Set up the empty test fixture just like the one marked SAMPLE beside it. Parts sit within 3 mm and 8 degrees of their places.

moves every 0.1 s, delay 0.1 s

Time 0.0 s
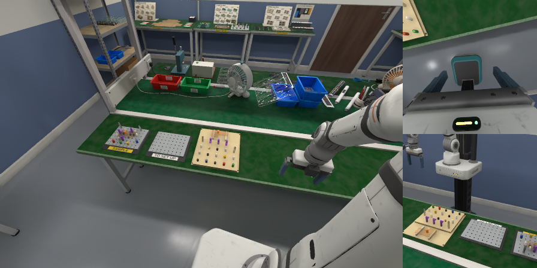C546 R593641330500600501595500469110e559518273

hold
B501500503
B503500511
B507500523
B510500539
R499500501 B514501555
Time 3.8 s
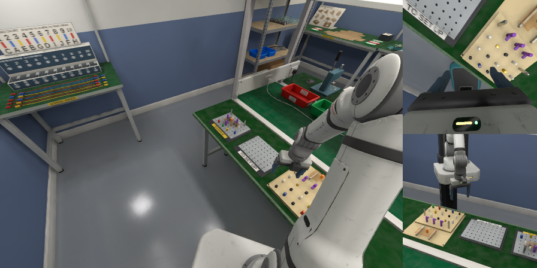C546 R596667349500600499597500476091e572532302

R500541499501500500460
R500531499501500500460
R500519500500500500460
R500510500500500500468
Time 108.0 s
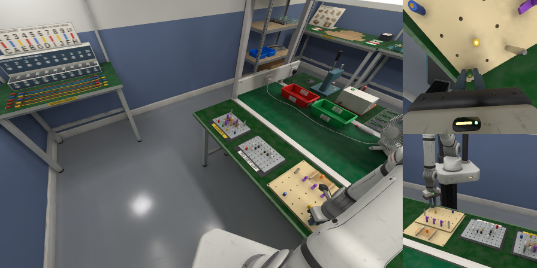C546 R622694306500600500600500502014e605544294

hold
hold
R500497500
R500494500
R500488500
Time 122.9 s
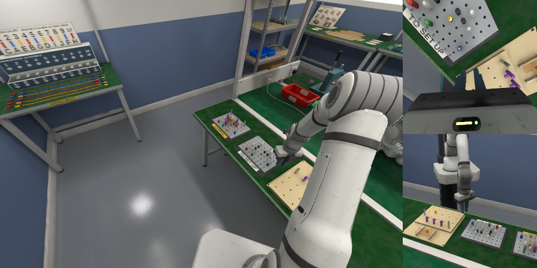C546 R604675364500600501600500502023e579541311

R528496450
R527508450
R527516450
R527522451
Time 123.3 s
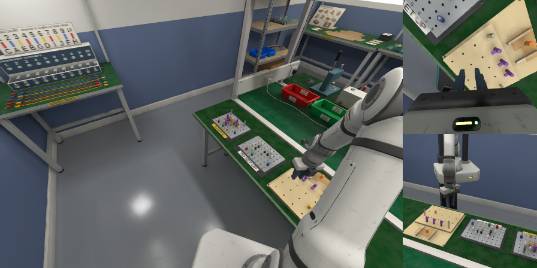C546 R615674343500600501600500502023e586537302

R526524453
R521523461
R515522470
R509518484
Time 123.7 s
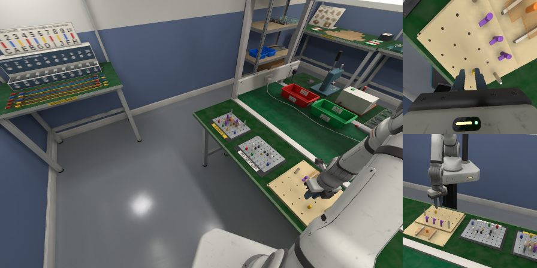C546 R625684326500600501600500502023e597541299

R504514492
R501508498
R500504499
hold
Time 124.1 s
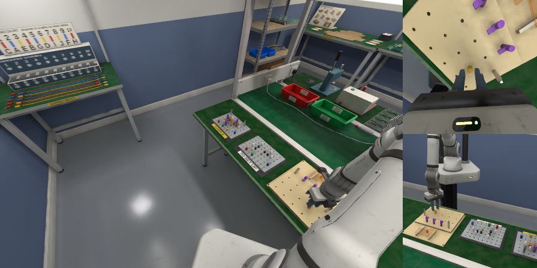C546 R626689323500600500600500502023e600544299

R500500500
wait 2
R500503500
R500506500
R500509500
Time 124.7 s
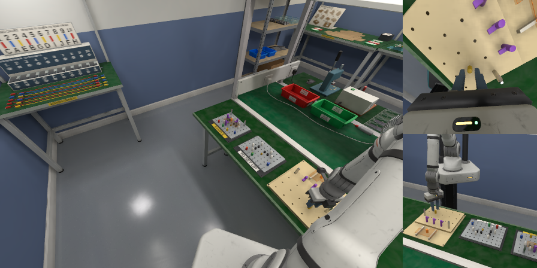C546 R626690323500600500600500502023e601545300

R500510500
R500509500
R501506501
R500503500
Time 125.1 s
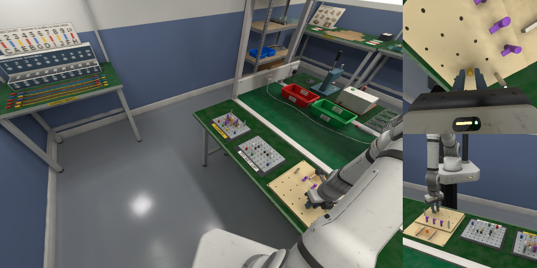C546 R626693323500600500600500502023e602547302

R500501500
hold
R500500500500500501484
hold
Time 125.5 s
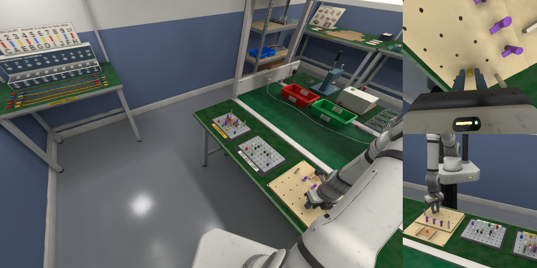C546 R627694323500600500600500502023e603548302

R500500500500500500500
hold
hold
hold
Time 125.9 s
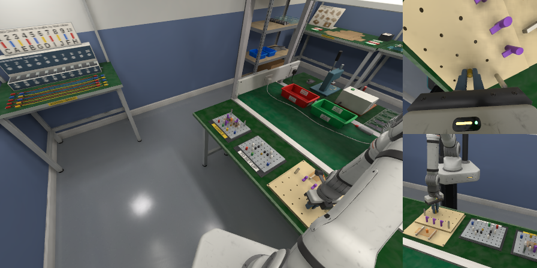C546 R626694323500600500600500502013e603548302

R500497500
R500493500
R500488500
R499486501
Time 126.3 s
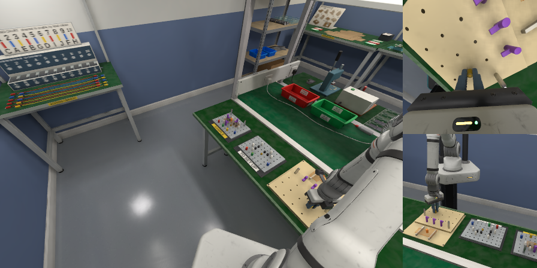C546 R626692323500600500600500502013e601546301

R495485507
R490486514
R482490527
R475495536
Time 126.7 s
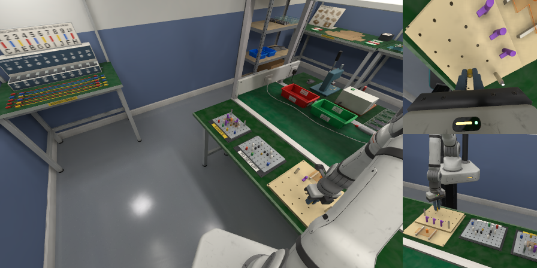C546 R623686328500600500600500502013e596543302

R471499544
R469499547
R468500548
R467500548
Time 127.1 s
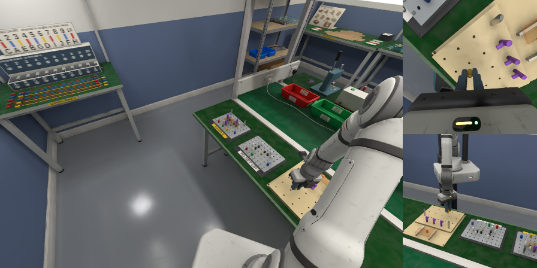C546 R610686347500600500600500502013e586544312

R468500548
R468499548
R468499548
R468500547
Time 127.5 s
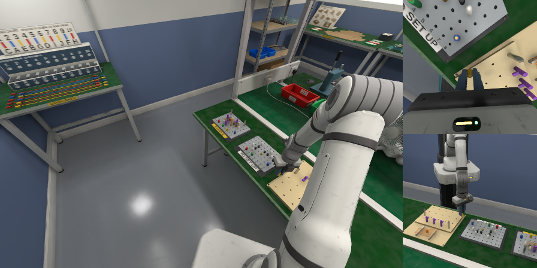C546 R597686366500600500600500502013e577548321

R468501546500500500500
R470502545
R475505537
R482507528
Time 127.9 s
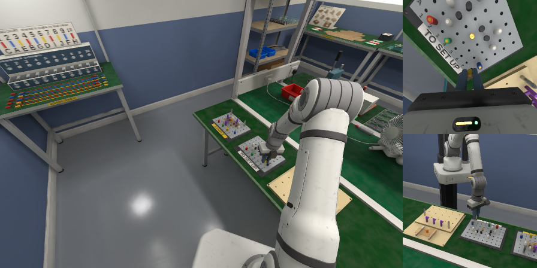C546 R586687384500600499600500502013e569555329

R490508516
R495507507
R498505501
R500503500
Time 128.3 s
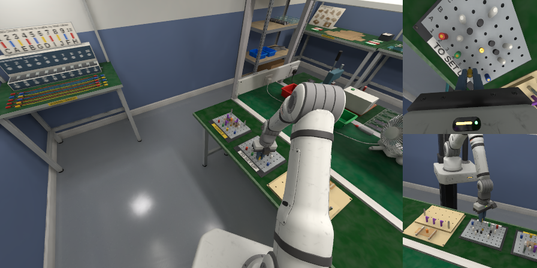C546 R582690388500600500600500502013e568558332

hold
hold
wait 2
R500501500
R500502500
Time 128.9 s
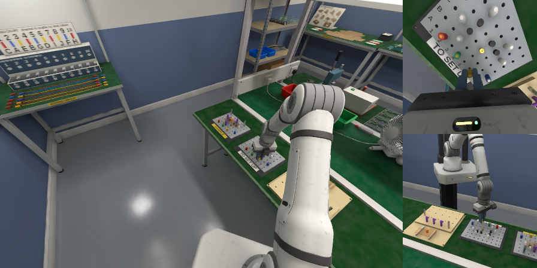C546 R583690388500600500600500502013e568559332

R500504500
R500505500
R500506500
R500505500
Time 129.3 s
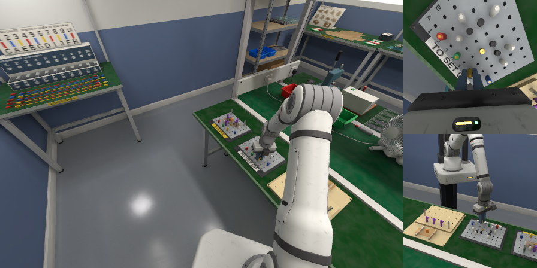C546 R583692388500600500600500502013e568560333

R500506500
R500505500
R500503500
R500501500
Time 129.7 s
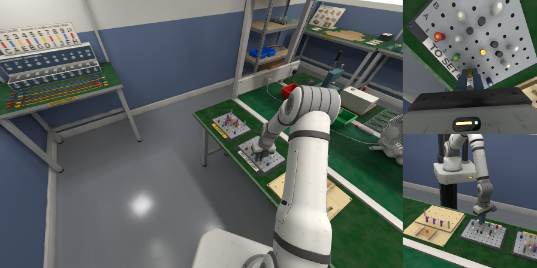C546 R583694388500600500600500502013e568561334

hold
hold
R500500500500500500510
R500500500500500500505
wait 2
